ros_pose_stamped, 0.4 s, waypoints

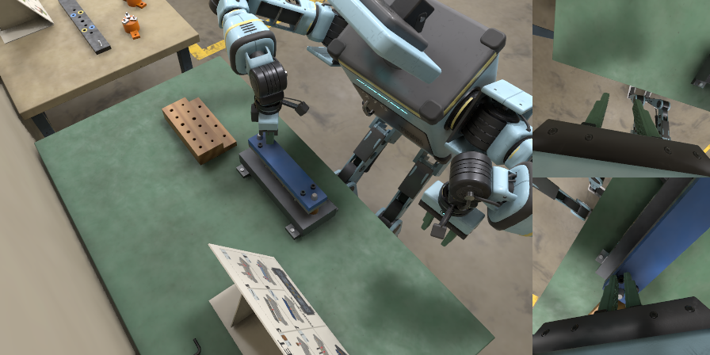R 440 -141 128, 0 0 -100, 69 73 -1, 12. L 370 333 173, 0 1 -100, 0 -100 -1, 42. Base. Camera 916 437 1028, -35 -44 -82, -76 65 -3
right_pose: {position: {x: 0.4400, y: -0.1407, z: 0.1282}, orientation: {x: -0.369, y: -0.929, z: 0.002, w: 0.002}}
right_gripper: {position: 0.0117}
left_pose: {position: {x: 0.3704, y: 0.3330, z: 0.1728}, orientation: {x: -1.000, y: 0.002, z: -0.002, w: 0.004}}
left_gripper: {position: 0.0422}
base: {forward: 0.0000, left: 0.0000, turn_left: 0.000}

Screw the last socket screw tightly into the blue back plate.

right_pose: {position: {x: 0.4412, y: -0.1400, z: 0.1272}, orientation: {x: -0.372, y: -0.928, z: 0.002, w: 0.002}}
right_gripper: {position: 0.0267}
left_pose: {position: {x: 0.3709, y: 0.3330, z: 0.1726}, orientation: {x: -1.000, y: 0.002, z: -0.002, w: 0.004}}
base: {forward: 0.0000, left: -0.0001, turn_left: 0.000}
